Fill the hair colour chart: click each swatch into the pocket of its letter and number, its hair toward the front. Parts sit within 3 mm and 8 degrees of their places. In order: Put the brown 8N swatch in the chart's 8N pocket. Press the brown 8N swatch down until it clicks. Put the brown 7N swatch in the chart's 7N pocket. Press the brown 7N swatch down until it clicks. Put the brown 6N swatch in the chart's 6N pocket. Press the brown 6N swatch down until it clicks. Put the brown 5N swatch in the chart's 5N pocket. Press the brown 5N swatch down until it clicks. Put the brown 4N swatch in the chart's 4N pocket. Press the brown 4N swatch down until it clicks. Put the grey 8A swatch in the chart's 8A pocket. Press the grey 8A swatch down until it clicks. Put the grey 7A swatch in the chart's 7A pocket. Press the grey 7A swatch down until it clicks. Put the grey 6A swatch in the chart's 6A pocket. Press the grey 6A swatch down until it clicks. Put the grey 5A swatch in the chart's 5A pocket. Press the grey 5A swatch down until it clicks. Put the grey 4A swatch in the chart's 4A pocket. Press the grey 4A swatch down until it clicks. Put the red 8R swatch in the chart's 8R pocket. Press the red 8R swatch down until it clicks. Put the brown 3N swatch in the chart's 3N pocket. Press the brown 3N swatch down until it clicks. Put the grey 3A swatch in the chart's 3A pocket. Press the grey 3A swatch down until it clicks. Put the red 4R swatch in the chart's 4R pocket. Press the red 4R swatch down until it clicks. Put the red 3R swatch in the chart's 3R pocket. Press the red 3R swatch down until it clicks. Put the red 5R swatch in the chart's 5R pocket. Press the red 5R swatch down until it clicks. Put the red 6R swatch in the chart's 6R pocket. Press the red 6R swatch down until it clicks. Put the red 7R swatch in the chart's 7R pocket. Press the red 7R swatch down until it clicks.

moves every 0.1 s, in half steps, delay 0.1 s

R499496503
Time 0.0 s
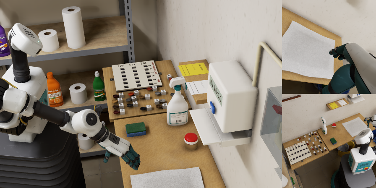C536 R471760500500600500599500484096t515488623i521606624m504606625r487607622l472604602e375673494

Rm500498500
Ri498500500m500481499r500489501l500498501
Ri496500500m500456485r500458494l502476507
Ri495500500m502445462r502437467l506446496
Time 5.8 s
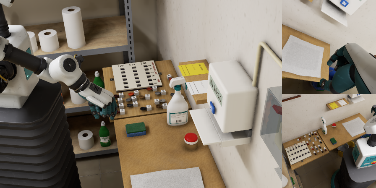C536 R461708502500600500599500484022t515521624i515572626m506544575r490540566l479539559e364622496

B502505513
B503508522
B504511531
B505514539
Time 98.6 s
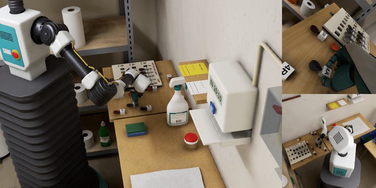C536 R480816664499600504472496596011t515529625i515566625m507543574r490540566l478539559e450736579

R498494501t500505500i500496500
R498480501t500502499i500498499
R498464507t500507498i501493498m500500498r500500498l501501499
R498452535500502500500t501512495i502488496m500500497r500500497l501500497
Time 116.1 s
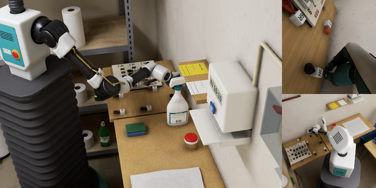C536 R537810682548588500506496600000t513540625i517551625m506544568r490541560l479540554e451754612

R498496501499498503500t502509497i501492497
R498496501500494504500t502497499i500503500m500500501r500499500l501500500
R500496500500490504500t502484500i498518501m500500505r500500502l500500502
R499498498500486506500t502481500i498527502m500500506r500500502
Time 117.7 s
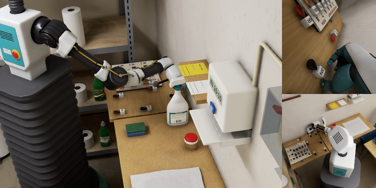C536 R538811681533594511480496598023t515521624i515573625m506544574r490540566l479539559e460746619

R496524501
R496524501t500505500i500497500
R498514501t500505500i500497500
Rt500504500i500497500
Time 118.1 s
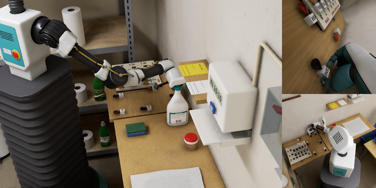C536 R538816681533594511480496598015t515527624i515570625m506544574r490540566l479539559e460747622

Rt500504500i500496500
R496496500t500504500
R496494500t500504500i500496500
R496480501t500504500i500496500
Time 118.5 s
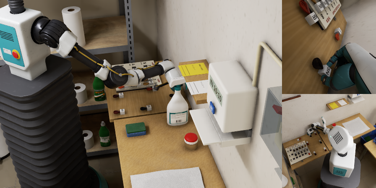C536 R538816681533594511480496598009t515531625i515567625m506544574r490540566l479539559e460747622

R496462506t500501500i499500500
R482448528t500506498i500495498m500500499r500500499
R465446555t501511496i502489497m500500497r500500497l500500497
R451462580500502500500t501514495i502486496l501500497
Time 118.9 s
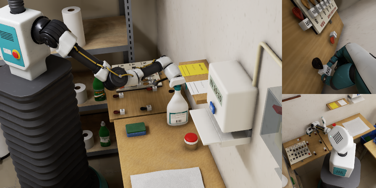C536 R535808686533594510480496598007t515533624i515566625m506544573r490540565l479539559e459748619

R445482595m500500497r500500497
R444494602m500500497r500500497l501501498
R442496604m500500497l500500498
R443496600500502500500i502486496m500500497r500500497l500500498
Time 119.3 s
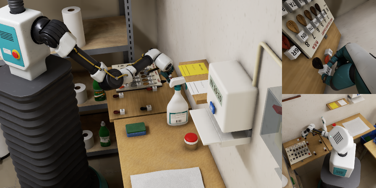C536 R524806706533594510481496598006t515533624i515565625m506544569r490540561l479540555e452754631

R441496600m500500497r500500497l500500498
R443496600
R443496600m500500497r500501498l500501498
R442496598499502498500
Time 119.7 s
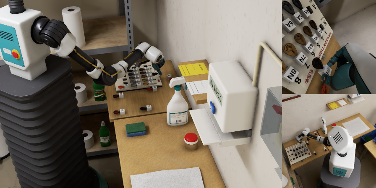C536 R513806727533594510482496598006t515533624i515565625m507544566r490540558l479540553e443757647

R440496599
R440496599500502500500m500501498r499501498l500501499
R445496599
R446504592
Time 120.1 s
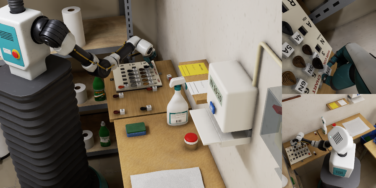C536 R501806747533594509484496599007t515533624i515565625m507545563r490541557l478541552e435755664

R452512584502502499500t500513496r500502499l500501499
R466520553
R486520520
R496512500
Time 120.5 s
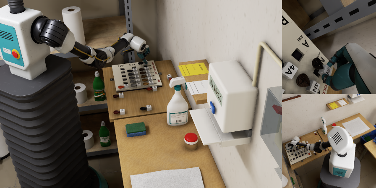C536 R495810759533594509484496599007t515533624i515565625m507545563r490543556l478542551e432750674

hold
R497496499
hold
hold
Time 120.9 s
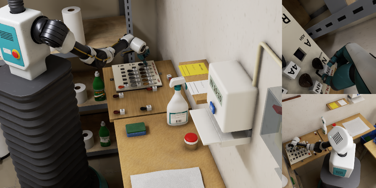C536 R495811759533594509484496599007t515533624i515565625m507545563r490543556l478542551e432750674

R497502499500502506500
R499508498500502513500
R501512497
R499512498
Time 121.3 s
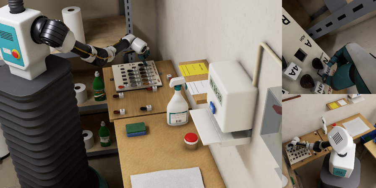C536 R495813759528596509486495599007t515533624i515565625m507545563r490543556l478542551e434748675

R497508497500502500500
hold
R497508497
hold
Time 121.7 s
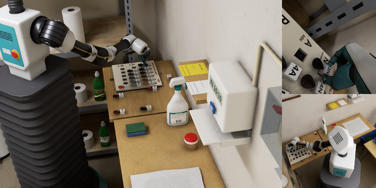C536 R495813759528595510486494599007t514533624i515565625m507545563r490543556l478542551e434748676

hold
R497494497
R497484497
R497484499
hold
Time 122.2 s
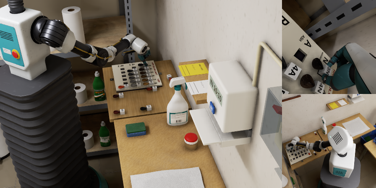C536 R495812759528596509487495599007t514533624i515565625m507545563r490543556l478542551e434748675

hold
hold
hold
R497502499
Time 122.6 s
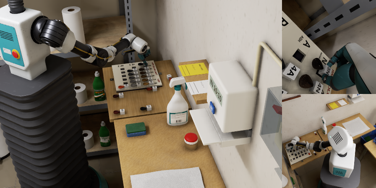C536 R495811758528596509486495599007t514533624i515565625m507545563r490543556l478542551e434749675

R497508499498502501500
R497512499
R497510499500502500500
R497506499
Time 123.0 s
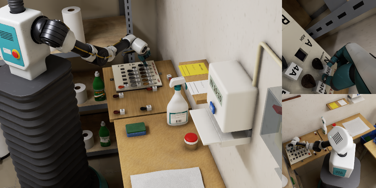C536 R495814758527596508488495599007t514533624i515565625m507545563r490543556l478542551e434748676

hold
hold
R498498501t502510497i502490497
Rt501503499i501497499
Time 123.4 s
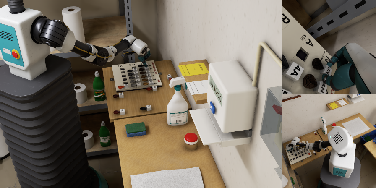C536 R495814758527596508488495599007t514533624i515565625m507545563r490543556l478542551e434747676

R496496501t500499500i500501500
Rt500497500i500503500
Rt500496500i500504500
R498494501
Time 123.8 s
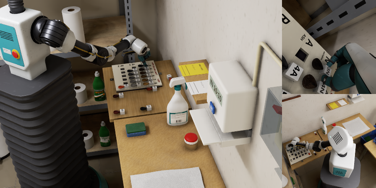C536 R495814759527596508488495599011t514530624i515568625m507545563r490543556l478542551e434747676

R497474499498500501500i499500500
R499456496495500504500t500498500i500499500
R501462480492500507500t500496500i500499500m500499504r500499502l500499501
R504484464489498510500m500498507r500498506l501497503
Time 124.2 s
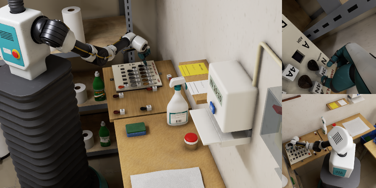C536 R495809757525597505488498599014t514527624i515568625m507545564r490543556l478542551e434748675

R504504471487498511500i500501500m500498508r500499504l500498504
R503514486487498511500m500500503r500497504l501498506
R498528494m500500502r500498504
R495542491495500504500m500500502l501500504
